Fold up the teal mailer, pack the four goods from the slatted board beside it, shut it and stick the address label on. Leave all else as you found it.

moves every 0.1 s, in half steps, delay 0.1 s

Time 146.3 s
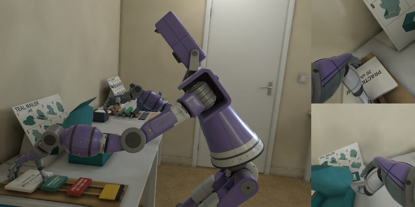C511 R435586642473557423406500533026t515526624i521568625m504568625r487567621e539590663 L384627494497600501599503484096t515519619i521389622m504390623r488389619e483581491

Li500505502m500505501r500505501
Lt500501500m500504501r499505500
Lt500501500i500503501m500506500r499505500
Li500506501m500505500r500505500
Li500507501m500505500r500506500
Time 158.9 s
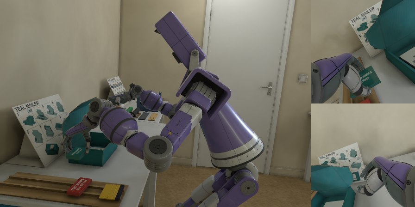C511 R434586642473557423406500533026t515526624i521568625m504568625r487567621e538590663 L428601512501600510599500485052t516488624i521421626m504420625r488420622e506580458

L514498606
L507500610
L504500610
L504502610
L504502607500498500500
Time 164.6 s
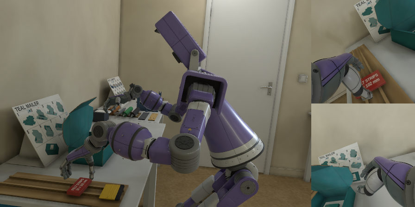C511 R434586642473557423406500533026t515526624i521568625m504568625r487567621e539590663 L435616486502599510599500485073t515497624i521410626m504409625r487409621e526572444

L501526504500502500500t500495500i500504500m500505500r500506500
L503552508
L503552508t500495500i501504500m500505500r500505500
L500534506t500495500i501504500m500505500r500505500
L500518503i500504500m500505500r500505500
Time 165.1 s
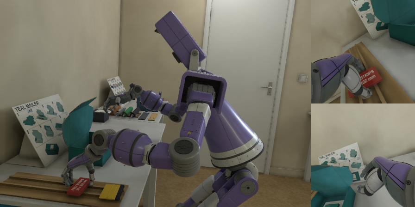C511 R434586642473558423406500533026t515526624i521568625m504568625r487567621e539590663 L436624487502599510599500484063t515492624i521414626m504415625r487415621e526576446

Lt500496500i500505500m500505500r500505500
Lt500496500i500505500m500505500r500505500
Lt500496500i500505500m500505500r500505500
Lt500496500i500505500m500505500r500505500
Lt500496500i500505500m500505500r500505500
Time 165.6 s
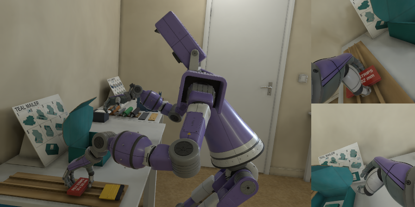C511 R434586642473558423406500533026t515526624i521568625m504568625r487567621e539590663 L436626488502599510599500484049t515486624i521422626m504423625r487423621e526577446

Lt500501500i500506500m500500499r500505500
Lt500496500i500502500m500501500r501500500
Lt500487498i500505499m500503499r500501500
L500498500t501478497i500508498m500505499r500502500
L500492500t501478496i499510498m500506499
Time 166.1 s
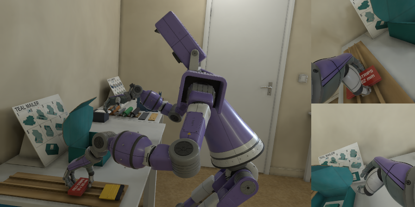C511 R434586642473558423406500533026t515526624i521568625m504568625r487567621e539590663 L436626488502599510599500484045t516485624i521425626m504425625r487425622e526577446

L500482500t500478496i499512498m500508499
L499458499t500479496r500504499
L500440500i500513498
L500456500
L500484500
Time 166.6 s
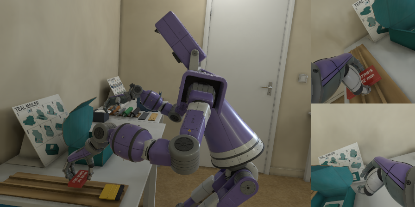C511 R434586642473557423406500533026t515526624i521568625m504568625r487567621e539590663 L436616488501599510599500484044t516484624i521425626m504426626r487426622e526574445

hold
hold
L496468521
L494440547
L488442575
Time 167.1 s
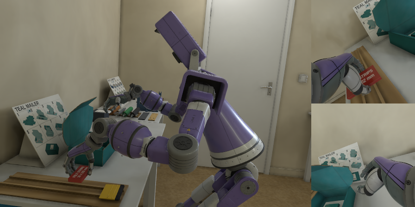C511 R434586642473558423406500533026t515526624i521568625m504568625r487567621e539590663 L435611490502599510599500484044t516484624i521425626m504426626r487426622e524573445

L484466596
L483480606500498500500
L486484606
L490488610
L494492609t499479496i500512498m501507498
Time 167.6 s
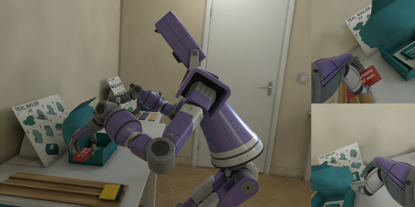C511 R434586642473558423406500533026t515526624i521568625m504568625r487567621e539590663 L432603516502599510599500485044t516484624i521425626m504426626r487426622e508581457

L499496608
L501500607
L503502612500498500500
L503502609e456512580
L503502609
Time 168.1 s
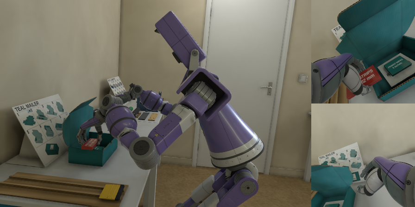C511 R434586642473558423406500533026t515526624i521568625m504568625r487567621e539590663 L432603545502600510599500486044t516485624i521426626m504426625r487426622e495588478

L503502609501500501500
L503504609
L500508606
L488526589
L478546565
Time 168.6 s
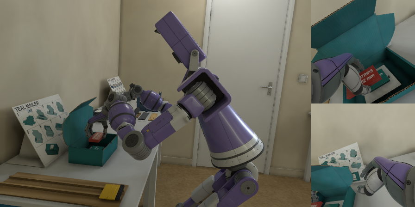C511 R434586642473558423406500533026t515526624i521568625m504568625r487567621e538590663 L433604574501599510599500486044t516485624i521426626m504426625r487426622e487589501

L483566534e507512524
L493574513e517518503
L499560499e518518493
L500538497
L500518497
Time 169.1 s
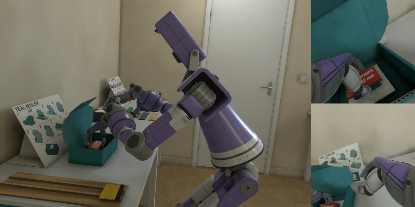C511 R434586642473558423406500533026t515526624i521568625m504568625r487567621e539590663 L430620580501599510599500486044t516485624i521426626m504426625r487426622e489592508

hold
hold
hold
Le490490493
Le476472482
L499498501e469460475
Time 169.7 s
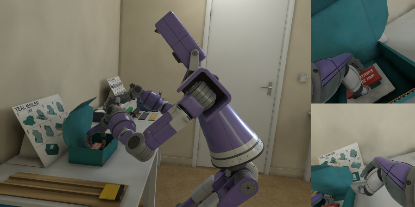C511 R434586642473557423406500533026t515526624i521568625m504568625r487567621e539590663 L430621580501599510599500486044t516485624i521426626m504426625r487426622e489592507

Le464452474
Le466450475
Le471454481
hold
L500500497
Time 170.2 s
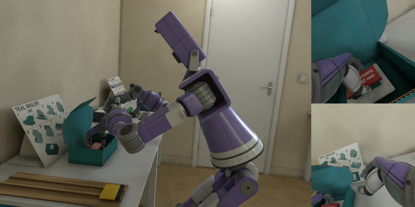C511 R434586642473557423406500533026t515526624i521568625m504568625r487567621e539590663 L430621580501599510599501486044t516485624i521426626m504426625r487426622e481581501

hold
L500500500
hold
Lt499486498i500507499m500505499r501502500
Lt500497500i500502500m500501500r500501500
Lt500501500i500499500m500499500r500499500
Lt500501500i500498500m500498500r500498500
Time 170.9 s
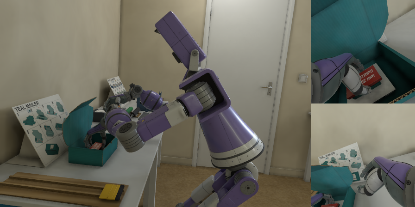C511 R434586642473558423406500533026t515526624i521568625m504568625r487567621e539590663 L430621580501599510599500486046t516486625i521425626m504425626r487426622e480580500

Lt500501500i500498500m500498500r500498500
Lt500502500i500498500m500498500r500497500
Lt500506500i500493500m500493500r500492500
Li500492500m500492500r500491500
Lt499502500
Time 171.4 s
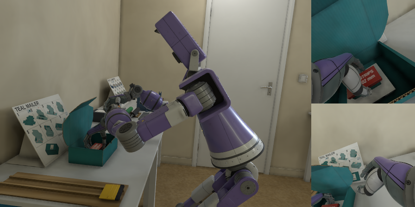C511 R434586642473557423406500533026t515526624i521568625m504568625r487567621e539590663 L430621580501599510599500486057t516491625i521419626m504419626r487419622e480580500

hold
L500498500
L500490500
L501474499
L504454493e487478490
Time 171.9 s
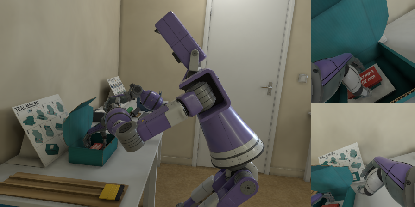C511 R434586642473557423406500533026t515526624i521568625m504568625r487567621e539590663 L430620580501599510599500486062t515492625i521415626m504415626r487415622e480580500

L508438486e486470486
L512426481e486468483
L511428483
L507458490
L503486497499500499500
